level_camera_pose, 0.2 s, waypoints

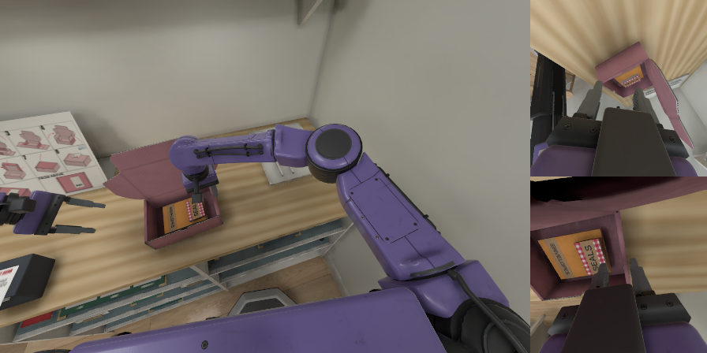R -197 525 331, -3 100 5, 92 1 40, 40. L -474 462 216, 54 81 23, 17 -38 91, 57. Base. Head -8 52. Camera 1448, 0 79 61, 100 0 0
R451631333497600505592501540040 L381616304554581523517462591057 B500500500 E500500

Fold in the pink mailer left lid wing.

R454640334500600501592500540040 L377614305561574529500463593057
